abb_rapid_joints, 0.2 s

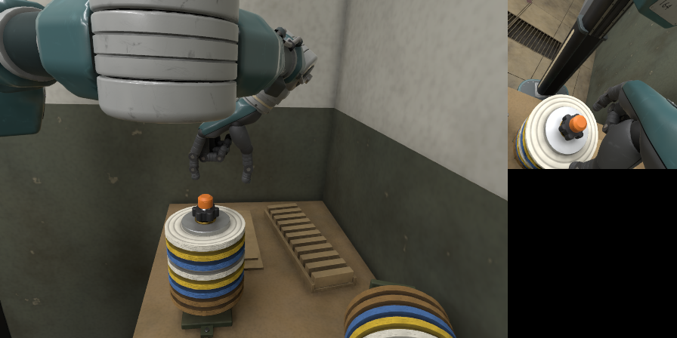R joints 94 69 -96 111 126 -95 -102, 359 -231 310, 0 -1 -100, -82 57 0, 50, tips 15 3 124, 15 92 125, 6 43 74, -10 40 66, -22 39 59. Torso joints 777. Base. Camera 135 -718 527, 48 80 -36, 86 -50 4
MoveAbsJ [93.8,68.5,-96.3,111.2,126.1,-95.4,-101.6], vmax, fine, tool0;
g_MoveTo 50.1;
Set_thumb [15.5,2.7,124.2];
Set_index [15.1,92.2,125.0];
Set_middle [6.1,43.4,73.8];
Set_ring [-9.9,40.0,65.9];
Set_little [-21.5,39.4,59.3];
Set_torso [776.9];
Set_base [0.0,0.0,0.0];

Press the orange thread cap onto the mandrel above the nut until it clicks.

MoveAbsJ [97.1,68.8,-94.0,112.9,129.7,-98.3,-97.8], vmax, fine, tool0;
g_MoveTo 49.3;
Set_thumb [15.5,2.6,124.2];
Set_index [15.4,90.7,124.9];
Set_middle [6.6,43.5,74.3];
Set_ring [-10.0,40.3,65.7];
Set_little [-21.3,39.3,58.6];
Set_base [0.1,0.0,0.0];
